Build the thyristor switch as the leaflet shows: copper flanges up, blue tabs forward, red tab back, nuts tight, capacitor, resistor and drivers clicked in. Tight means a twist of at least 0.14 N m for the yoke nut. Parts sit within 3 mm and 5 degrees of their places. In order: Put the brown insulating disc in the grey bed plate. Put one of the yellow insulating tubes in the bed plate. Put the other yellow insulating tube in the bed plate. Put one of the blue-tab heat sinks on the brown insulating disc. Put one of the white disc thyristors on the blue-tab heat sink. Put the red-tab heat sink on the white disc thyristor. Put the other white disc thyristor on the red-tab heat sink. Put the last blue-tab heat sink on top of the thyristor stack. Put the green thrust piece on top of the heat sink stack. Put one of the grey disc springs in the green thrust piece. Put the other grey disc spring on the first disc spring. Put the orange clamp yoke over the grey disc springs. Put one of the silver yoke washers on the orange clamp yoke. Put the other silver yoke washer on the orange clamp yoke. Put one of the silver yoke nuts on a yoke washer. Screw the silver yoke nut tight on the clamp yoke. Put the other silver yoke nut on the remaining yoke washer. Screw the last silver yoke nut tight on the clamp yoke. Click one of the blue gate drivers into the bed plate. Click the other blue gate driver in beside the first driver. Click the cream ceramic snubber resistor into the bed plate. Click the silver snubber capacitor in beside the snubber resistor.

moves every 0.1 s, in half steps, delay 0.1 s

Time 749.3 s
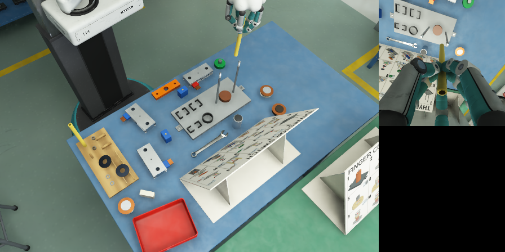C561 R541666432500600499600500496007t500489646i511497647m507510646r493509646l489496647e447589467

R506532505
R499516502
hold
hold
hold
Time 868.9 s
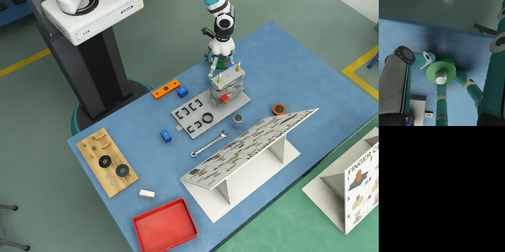C561 R531752472501600500599499486044t500470646i607465635m517523646r482525646l394465635e468609479

Ri495502504l504502503
Rl503501502
R497494500i497501502r512484491l505502503
R498476499
R498454499
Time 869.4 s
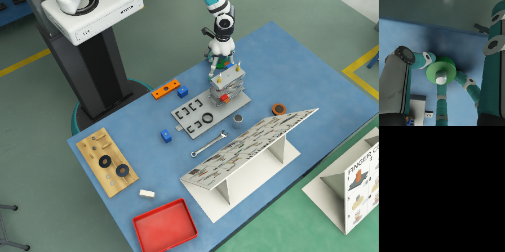C561 R531752472501600500599499486044t500470646i600468640m517523646r482525646l401468640e467608479

R499426492500502500500i499500501l505502503
R498406483500506500500i498501501l505502503
R498394470500512500500
R500392457500516500500
R502396446499522502500i497501501
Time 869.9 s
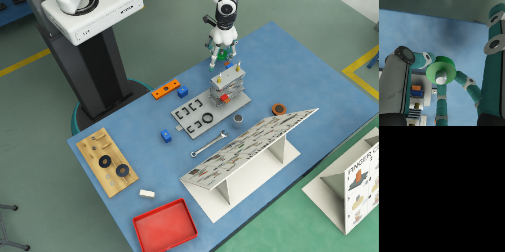C561 R532732469501600500598499481044t500470646i597469641m517523646r482525646l407470644e458597478

R502400438500524503500
R504404430499526502500i496501502m489485492l501500500
R503410424499530502500i495501502r513484491
R503418421500532500500
R502428418500532500500i496501502l502500501
